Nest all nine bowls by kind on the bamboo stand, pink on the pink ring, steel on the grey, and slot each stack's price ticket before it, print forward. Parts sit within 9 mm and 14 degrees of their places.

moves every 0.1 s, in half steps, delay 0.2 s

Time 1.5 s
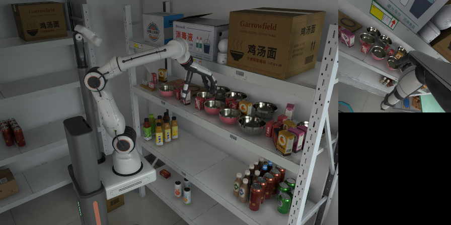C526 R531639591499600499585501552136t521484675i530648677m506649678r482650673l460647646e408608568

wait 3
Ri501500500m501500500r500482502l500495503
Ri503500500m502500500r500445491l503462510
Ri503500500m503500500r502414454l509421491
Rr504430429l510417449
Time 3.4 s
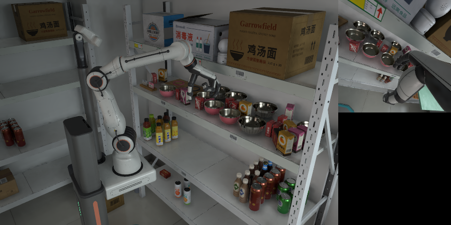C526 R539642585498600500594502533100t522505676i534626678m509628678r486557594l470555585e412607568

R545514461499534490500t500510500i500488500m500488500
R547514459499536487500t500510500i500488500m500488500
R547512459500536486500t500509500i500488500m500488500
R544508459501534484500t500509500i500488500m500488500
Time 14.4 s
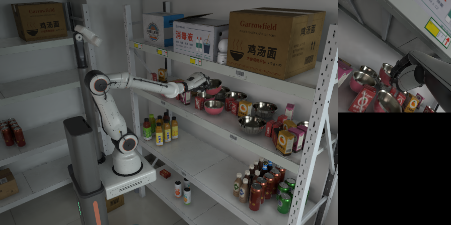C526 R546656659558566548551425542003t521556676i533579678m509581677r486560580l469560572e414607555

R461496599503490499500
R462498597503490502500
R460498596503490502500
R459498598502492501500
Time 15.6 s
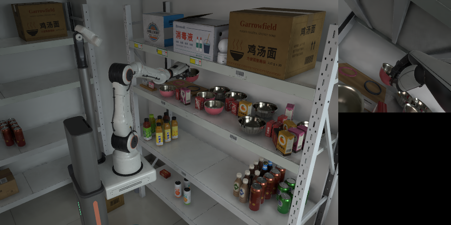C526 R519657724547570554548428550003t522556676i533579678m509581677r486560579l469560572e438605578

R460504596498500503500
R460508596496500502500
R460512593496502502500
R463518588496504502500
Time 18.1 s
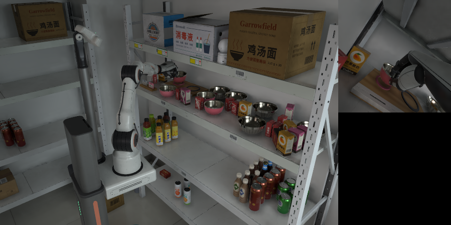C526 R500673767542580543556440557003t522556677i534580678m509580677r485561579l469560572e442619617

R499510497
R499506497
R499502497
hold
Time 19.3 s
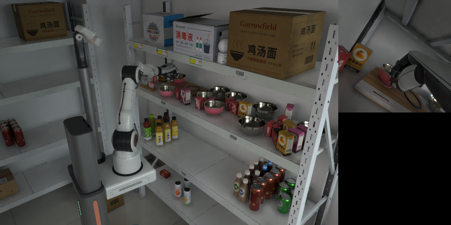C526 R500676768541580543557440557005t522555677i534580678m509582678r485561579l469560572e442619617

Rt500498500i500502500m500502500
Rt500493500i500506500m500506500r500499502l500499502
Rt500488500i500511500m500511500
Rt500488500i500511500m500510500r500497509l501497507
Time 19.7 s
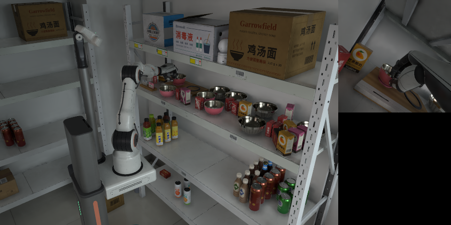C526 R500676768541580543557440557011t522551677i534583678m509585678r485560579l468560572e442619617

Rm500505500r500498506l502497509
Rt500496500l501498507
Rr500500503l500500504
Rl500500503
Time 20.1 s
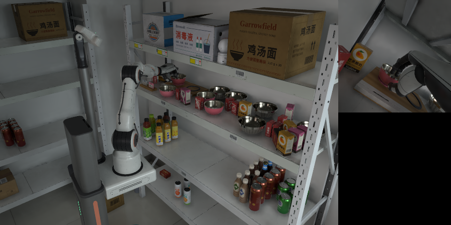C526 R500676768541580543557440557033t521540677i534594678m509594678r486558587l469556581e442619617

Rr500500503l501500502
Rr500500503
Rr500500503l501499501
R499494497r500500503
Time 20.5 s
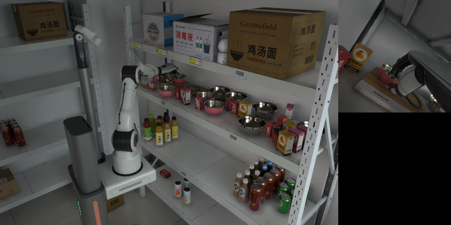C526 R500676768541580543557440557034t521539677i534594678m509594678r486558591l469556584e442619617

R498480496
R498462492
R499444483501498498500
R506438470504498498500
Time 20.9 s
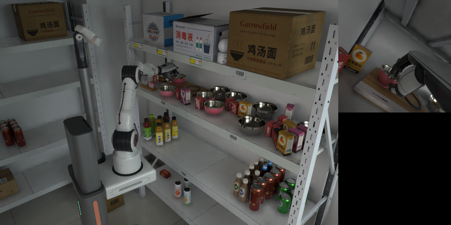C526 R500673767541580543557440557034t521539677i534594678m509594678r486557593l470555585e442619616

R514444450508496496500
R524452432509494494500
R530462415512492493500
R535470403512492493500
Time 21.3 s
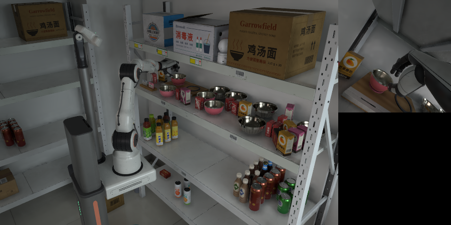C526 R503661758543577548553436555034t521539677i534594678m509594678r486557593l470555585e441612605

R537482397509494494500
R539486398506496494500
R539490398505496496500
R540492397504498498500
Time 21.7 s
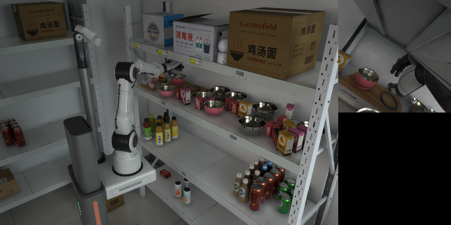C526 R511656738544570556546429553034t521539677i534594678m509594678r486557593l470555585e440606586

R541494395502500497500
R543496396502500497500
R541496398501500498500
R543498396499502497500
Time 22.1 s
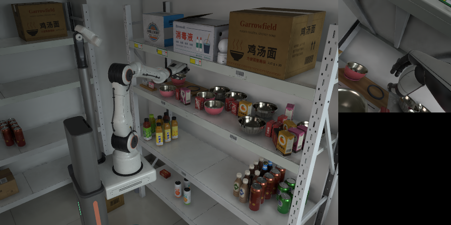C526 R519654716545567559543425551034t521539677i534594678m509594678r486557593l470555585e435604570

R541498398499504497500
R541502398499504497500
R543504399497504498500
R543506399497506498500
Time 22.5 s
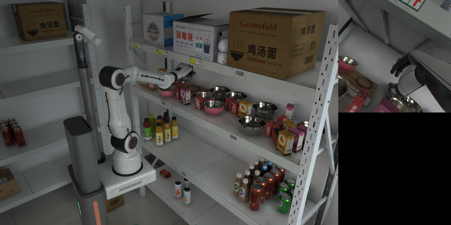C526 R528653695547565559542424550034t521539677i534594678m509594678r486557593l470555585e427605559

R543508399496506499500
R542512401496506499500
R542514401494506501500
R542516401493504503500
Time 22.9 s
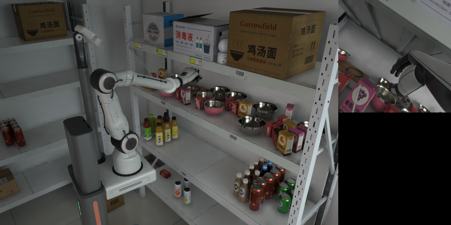C526 R537656673550565557542424550034t521539677i534594678m509594678r486557593l470555585e417606555

R544520402492502504500
R543526403491500506500
R541532410492498509500
R536536421492496509500
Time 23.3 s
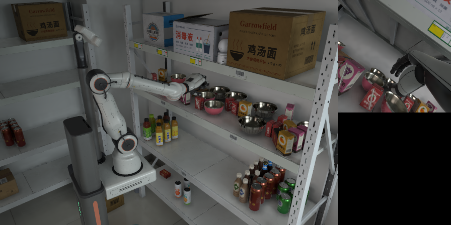C526 R545660652549569553544428553034t521539677i534594678m509594678r486557593l470555585e412607559

R529542435492496509500
R521542454493496507500
R515536469494498506500
R510526485
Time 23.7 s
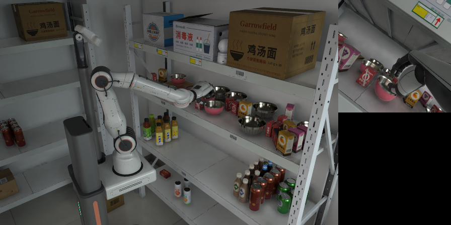C526 R551669638543574551546433558034t521539677i534594678m509594678r486557593l470555585e417606565

R504514493499500502500
R499504497499500502500
R499500497
hold
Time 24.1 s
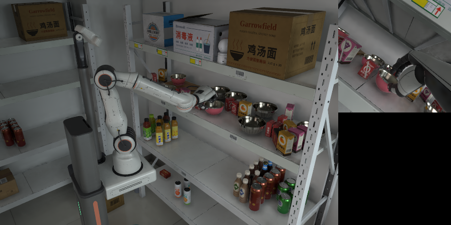C526 R552673635541576551547435559034t521539677i534594678m509594678r486557593l470555585e420605566

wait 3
R500500500
R501500503
hold
hold
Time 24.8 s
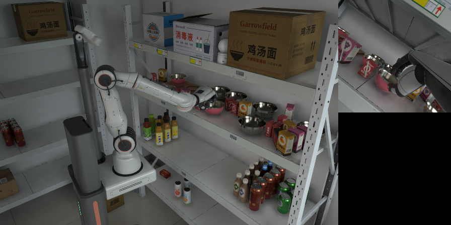C526 R552673636541576550547435559034t521539677i534594678m509594678r486557593l470555585e420605566

R498500499
hold
R498502499t500503500i500498500m500498500
R501512498t500505500i500496500m500495500
R502524497t500505500
R501530498t500504500i500496500m500495500
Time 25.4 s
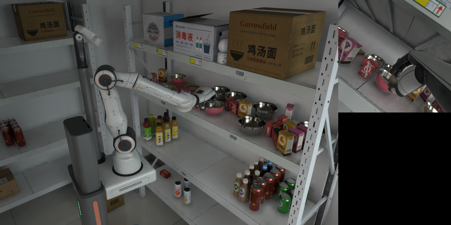C526 R552674636541576550547435559029t522541677i534592678m509592678r486557593l470555585e420605566

R501526498t500504500i500496500m500495500
R500518500t500504500i500496500m500495500
R500508500t500504500i500496500m500495500
R498502499t500504500i500496500m500495500
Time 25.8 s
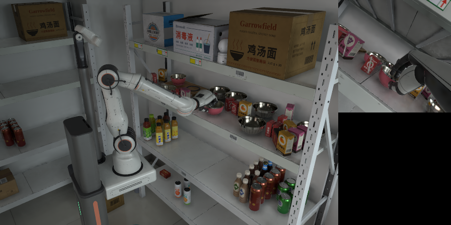C526 R552680636541576550547435559018t522547677i534587678m509585678r486557593l470555585e423605567

Rt500504500i500496500m500495500
Rt499504500i500495500m500495500
Rt499504500i500495500m500495500
Rt500502500i500495500m500500499
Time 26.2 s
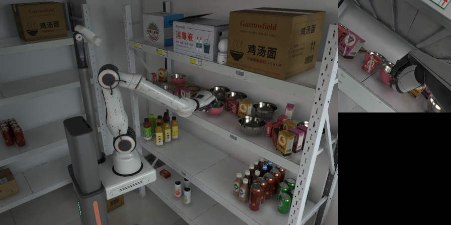C526 R552680636541576550547435559008t522551677i534582678m509580678r486557593l470555585e424605567

Rt500503499i499499500m500499499
Rt501507497i499499499m499497498r500500498l500501498
Rt501511496i499497498m499493497r500500496l501501496
Rt501511497i499495498r500500496
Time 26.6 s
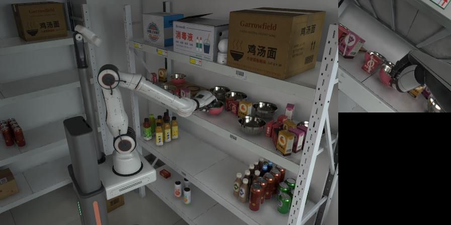C526 R552680636541576550547435559006t521552677i534581678m509579678r486557593l470555584e424605567

Rr500500496l501501496
Rm500495498r500500496l501501496
Rr500501496
R500490500r500501496l500501497
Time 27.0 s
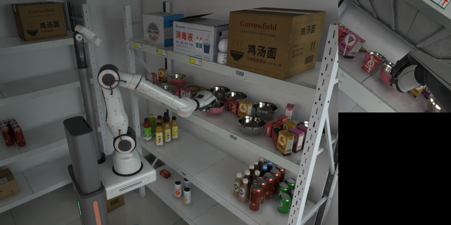C526 R552680636541576550547435559004t522554676i533580678m509578677r486557587l470557579e424605567

R499482497r500501496l500501497
R499474497
R498472499r500501496l500501497
R498478499
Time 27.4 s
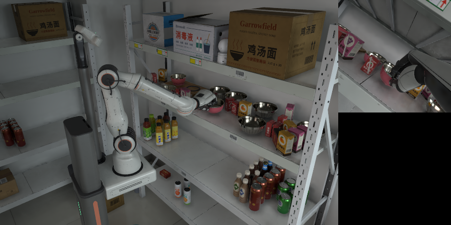C526 R552677636541576550547435559004t522554676i533580678m509578678r486558583l470558575e422605566

R498486499
Rr499502499l500501499
hold
hold
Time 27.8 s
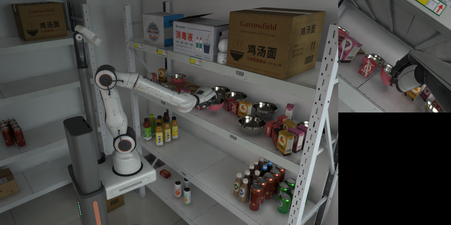C526 R552674636541576550547435559004t522554676i533580678m509578677r486559580l469559573e420605566

R499482504501502498500
R496462514503504495500
R488448528504504493500
R483446544508506491500
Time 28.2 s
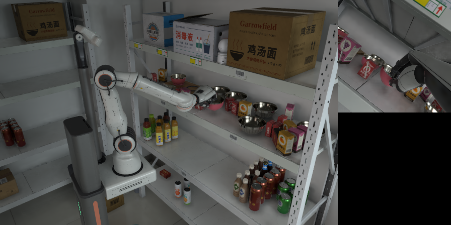C526 R552670637543575550547434558004t522554676i533580678m509578677r486561580l469560573e418605565

R477450564509508489500
R470458581509506489500
R464468591508504491500
R460476596509500494500
